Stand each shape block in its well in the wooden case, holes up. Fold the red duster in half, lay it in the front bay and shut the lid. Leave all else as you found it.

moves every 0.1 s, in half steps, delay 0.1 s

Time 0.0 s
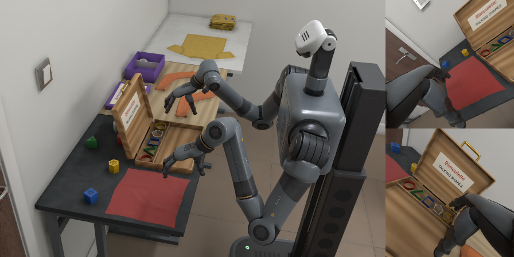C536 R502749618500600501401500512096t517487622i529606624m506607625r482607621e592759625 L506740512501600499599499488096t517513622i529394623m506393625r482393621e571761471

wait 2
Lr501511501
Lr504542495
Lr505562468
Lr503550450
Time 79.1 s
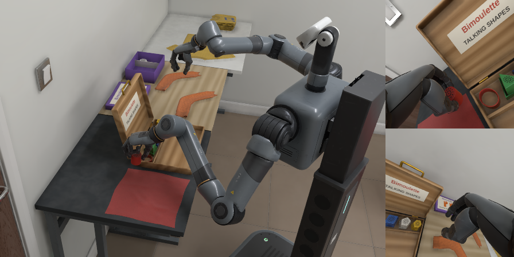C536 R500707632496600503417495555027t517525624i525569625m506568624r487541567e601689656 L465760558483599503597517481032t517479624i526430625m506430625r486457556e542757486

L533514575499502494500
L515526558499502492500
L503530534499502490500
L499520516501502492500
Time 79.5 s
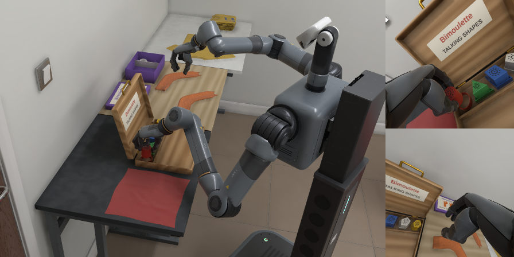C536 R500707632495600503417495555027t517525624i525569625m506568624r487541567e601689656 L469765571489599502597511480032t517479624i526430625m506430625r486457556e539759494

hold
L500500500
hold
L500502500
L498508498502498500500
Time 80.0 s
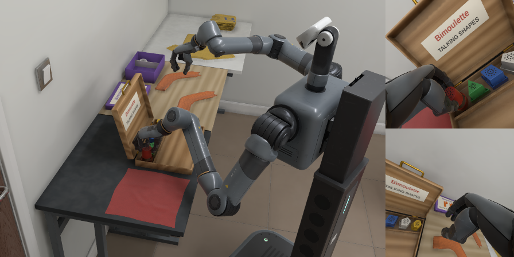C536 R500707632495600503417494555027t517525624i525569625m506568624r487541567e601689656 L469766572490599502597510479032t517479624i526430625m506430625r486457556e539759495

L498512498504498500500
L498514498
L500514500
L500516500
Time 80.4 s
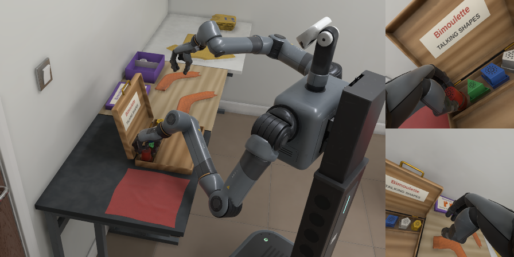C536 R500707632495600503417494555027t517525624i525569625m506568624r487541567e601689656 L469769571490599504597511480032t517479624i526430625m506430625r486457556e541760494

L500516500
L502514500
L502514500
hold
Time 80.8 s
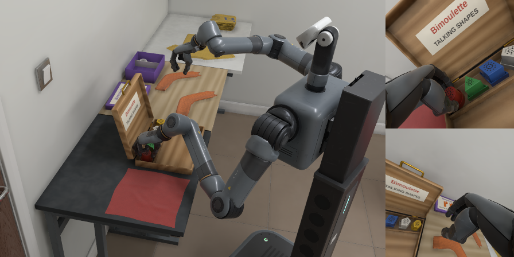C536 R500707632495600503417494555027t517525624i525569625m506568624r487541567e601689656 L469772571490599504597511481032t517479624i526430625m506430625r486457556e542760493

hold
hold
Lt501488498i500505499m500506499
Lt500496500i500502500m500502500
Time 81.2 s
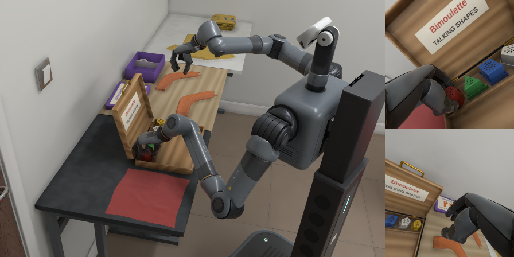C536 R500707632495600503417494555027t517525624i525569625m506568624r487541567e601689656 L469772571490599504597511481032t517479624i526430625m506430625r486457556e542760493

Lt500501500i500499500m500499500
Lt500501500i500499500
Lt500502500i500498500m500499500
L500502500t500502500i500498500m500498500
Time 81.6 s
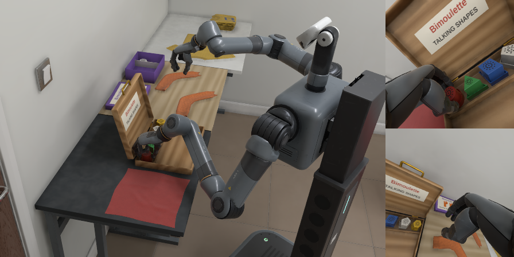C536 R500707632495600503417495555027t517525624i525569625m506568624r487541567e601689656 L469772571490599504597511480036t517481624i526428625m506428625r486457556e542760493

Lt500505500i501494500m500494500r500501502
Lr500501505
Lr500501505
Lt500504500r500501505
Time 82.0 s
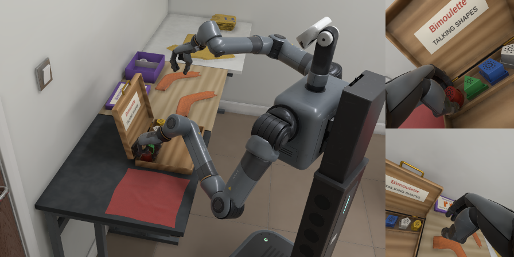C536 R500707632495600503417494555027t517525624i525569625m506568624r487541567e601689656 L469772571490599504597511480042t517482624i526424625m506423625r487458560e542760493

Lt500504500r500501505
Lt500505500i500497500r500501505
L500498500t500505500
L500482500t500504500i500496500
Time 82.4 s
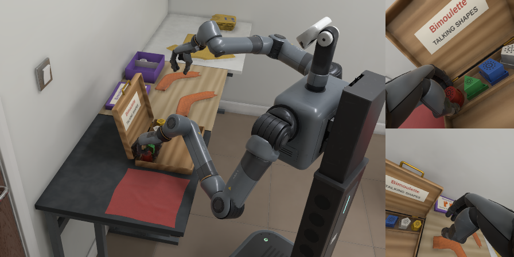C536 R500707632495600503417494555027t517525624i525569625m506568624r487541567e601689656 L469772571490599504597511480046t517485624i526423625m506422625r487460566e542760493

L500464502t500500499e484492505
L508456505498502500500t500498500i500500499
L515454509498504498500t500497500i500501500
L520462518498508498500i500501500
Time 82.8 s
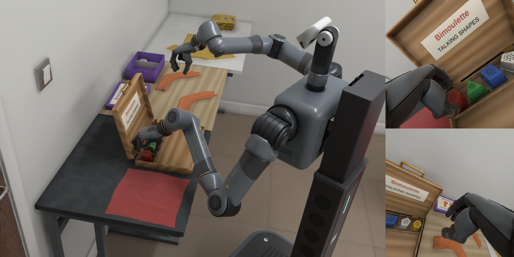C536 R500707632495600503417494555027t517525624i525569625m506568624r487541567e601689656 L471764572491599503597510479048t517486623i526421624m506422625r487460567e539759495

L524472522500510500500i500501500
L515484513
L506494503500502500500
L500500500
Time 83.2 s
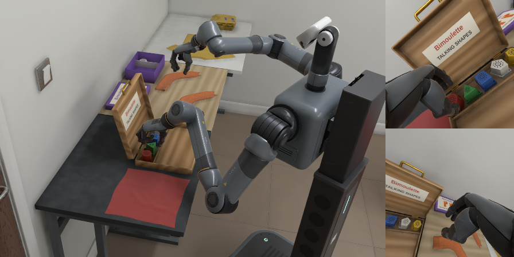C536 R500707632495600503417495555027t517525624i525569625m506568624r487541567e601689656 L474760575491599504596510474046t517485623i526422624m506422625r487460567e538758497

hold
B500500501
B498500509
B495500523
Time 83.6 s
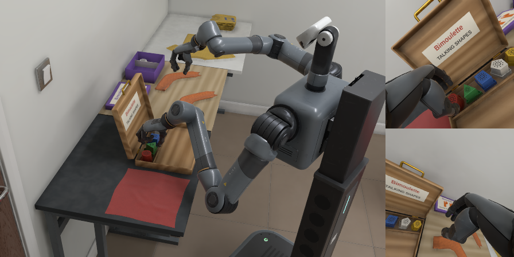C536 R500707632495600503417495555027t517525624i525569625m506568624r487541567e601689656 L474760575491600504596510474046t517485623i526422624m506422625r487460567e538758497

R500498496 L500500496 B492500540
R499498492 B490499554
L501500494 B488499564
L500500496 B487499568
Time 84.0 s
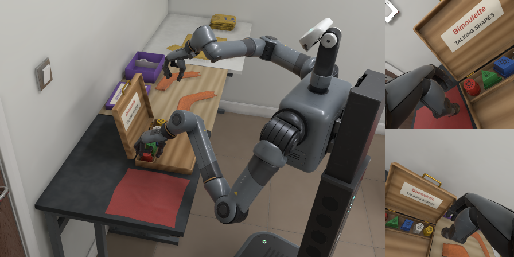C536 R490707609495600502409495541027t517525624i525569625m506568624r487541567e586689649 L473760549490600502599510490046t517485623i526422624m506422625r487460567e549758482

B486499568
R502498500 B487499565
B488499558
B490499548
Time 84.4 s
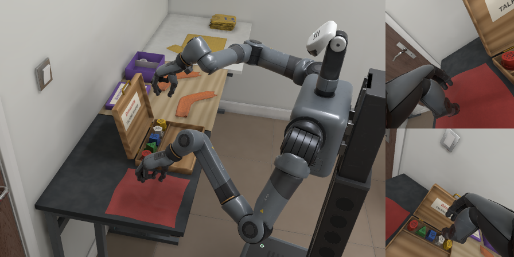C536 R484707581495600502403494525027t517525624i525569625m506568624r487541567e573689639 L478760519490599501599510507046t517485623i526422624m506422625r487460567e562758468

B493500533
L500500504 B497500517
R499500508 L499500506
R499502508 L497500506
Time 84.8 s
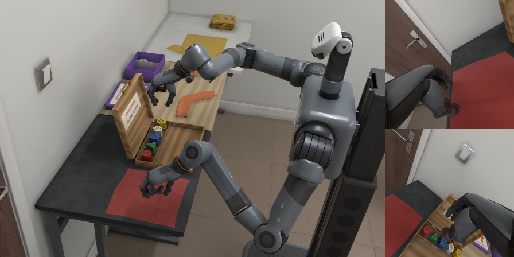C536 R483707568495600501401494516027t517525624i525569625m506568624r487541567e565688631 L483760505490599500598510516046t517485623i526422624m506422625r487460567e573758460

hold
hold
hold
hold
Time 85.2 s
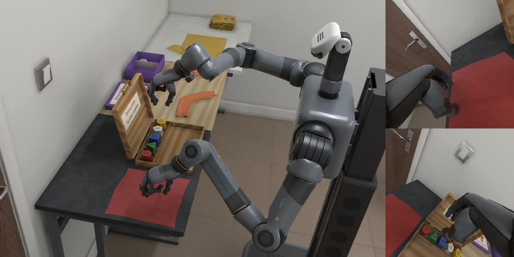C536 R483707569495600501402494516027t517525624i525569625m506568624r487541567e565689632 L482760506490600500598510516046t517485623i526422624m506422625r487460567e573758461

hold
R497524492t500498500i500502500m500502500
R496552480500502500500t500492500i501507500m500508500
R495574471498504498500t500487500i501513500m500513500
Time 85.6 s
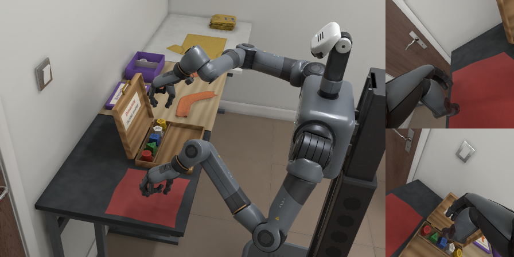C536 R483711567495600501402494517029t517524624i526570625m506570624r487541567e565690631 L482760506490600500598510516046t517485623i526422624m506422625r487460567e573758461

R491586469t500484500i501515500m500516500
R491594467498502500500m500511500
R493594467498504500500e492540477 L498500500500502500500t500503500i500497500m500497500
R493594467e492536475 L484506495500510498500t500509500i501492500m500491499
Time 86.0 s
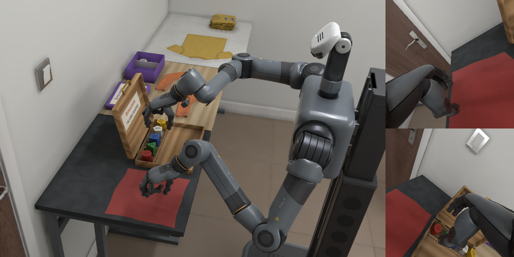C536 R481733559496600500402496519062t517507624i527586625m506587625r487541567e563700626 L482760506490600500598510515047t517485623i526421624m506421625r487460567e573758461

R491596465498504500500i500501500e493538471 L469514489500518496500i501492500
R489594465e493540467 L455520486502526496500m500495500
R491594465498502500500e495540467 L447524483503532494500
R493590469498504500500e495538465 L447524483501532494500
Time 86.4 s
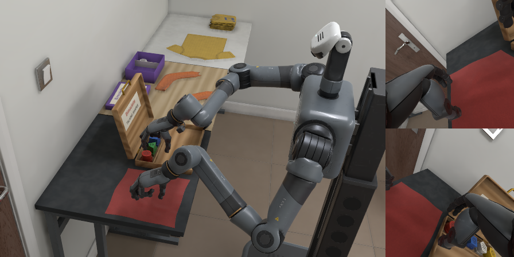C536 R479751552497600499402497521064t517506624i527587625m506587625r487541567e561707621 L475763504493600502600507500063t517493623i527414624m506413624r487460567e571756458

R494584473 L449524485500530496500
R496568482498502500500 L463524489500526496500
R499552492 L478524494500520496500
R500526498 L490514497
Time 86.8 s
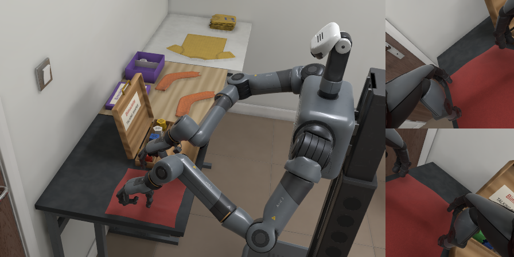C536 R478769547497600498403498523064t517506624i527587625m506587625r487541567e561716613 L465770501499600503597502477064t517493623i527413624m506413625r487460567e564752455

hold
hold
hold
R500500500
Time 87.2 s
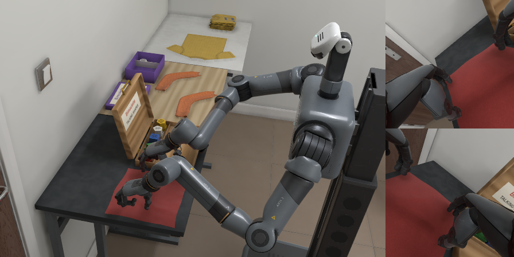C536 R478770547497600498403498523064t517506624i527587625m506587625r487541567e561716613 L465770501499600503597502477064t517493623i527413624m506413625r487460567e565752455

hold
L500500502
hold
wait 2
R500514504 L502518502
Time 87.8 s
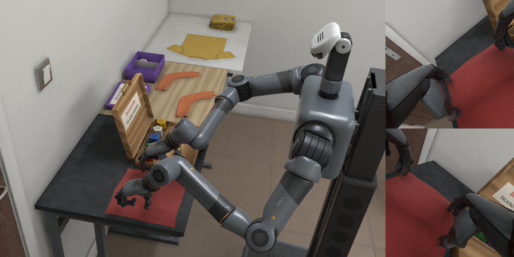C536 R478770547497600498403498523064t517506624i527587625m506587625r487541567e561716613 L465770501499600503597502477064t517493623i527413624m506413625r487460567e564752455

R499530508 L504534504
R499532506 L504534504
R500526504 L502526502
R502524502 L502524500
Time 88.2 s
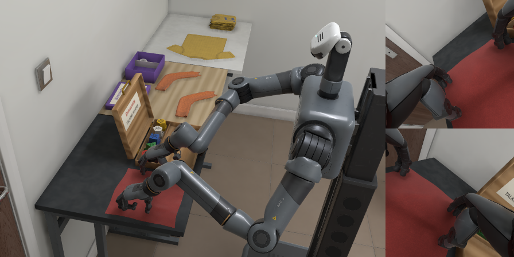C536 R478776548497600498403498523064t517506624i527587625m506587625r487541567e562719613 L465777502499600503597502477064t517493623i527413624m506413625r487460567e567754456

R500520500 L502522500
R500512500e498498498 L500514500
hold
hold
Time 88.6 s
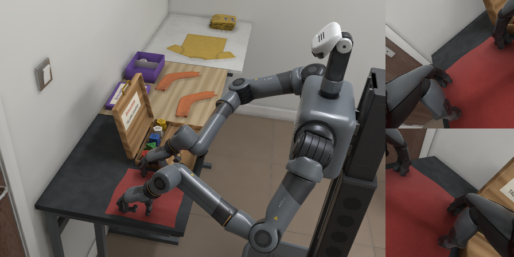C536 R478778548497600497403498523064t517507624i527587625m506587625r487541567e562719613 L465779502499600503597502477064t516493623i527413624m506413625r487460567e567754456

Rt500501500i500499500m500498500 L498510500t501498500i500501500m500501500
R498508502t501507500i500498500m500497500r500500499 Lt501497500i500503500m500503500
Rt501514500i500495500m500494500r500500497 Lt501491500i500504500r500500499
R496508502t501521499i499492500m500490499 L498508500t501484500i500507500m500506499r500500497
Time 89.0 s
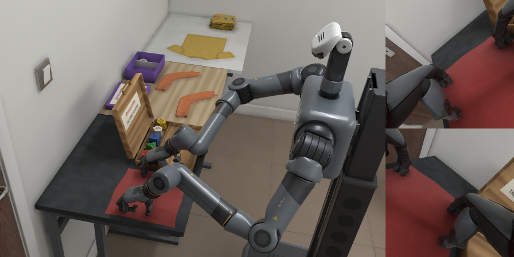C536 R478778548497600497403498523062t516507623i527585625m506586625r487541567e562719613 L465779502499600503597502477063t516494623i527415624m506414625r487460567e567754456

Rt501521498i499492499m500490498r500500497 L496508500502500502500t501477499i499509500m500509499
Rt502520497i499492499m500492498r500500497 L494510501t501477498i499508500m500509499r500500497
Rt500495500i500502500m500503501r500500503 L494510503t501481497i499507499m500507499r500500497
R493508505t500490501i500503501m500504502 Lt500505500i500497500m500498501r500500503
